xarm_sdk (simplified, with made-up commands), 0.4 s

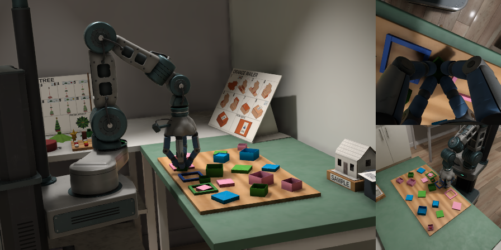R 386 77 51, 0 0 -100, 57 82 0, 15, tips 0 -18 158, 18 0 158, 0 17 158, -16 0 158. Base. Camera -341 -1416 535, 44 87 -21, 89 -46 -6
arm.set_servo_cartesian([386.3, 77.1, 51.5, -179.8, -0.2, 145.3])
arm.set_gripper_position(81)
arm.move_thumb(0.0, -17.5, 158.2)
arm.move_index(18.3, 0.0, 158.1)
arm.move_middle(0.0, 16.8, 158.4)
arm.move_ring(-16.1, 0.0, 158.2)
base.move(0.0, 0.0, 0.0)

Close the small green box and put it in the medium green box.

arm.set_servo_cartesian([387.2, 71.3, 81.4, -179.8, 0.0, 146.0])
arm.set_gripper_position(1)
arm.move_thumb(0.0, -12.2, 156.2)
arm.move_index(11.9, 0.0, 155.6)
arm.move_middle(0.0, 10.5, 155.7)
arm.move_ring(-10.2, 0.0, 155.4)
base.move(0.1, 0.0, 0.0)
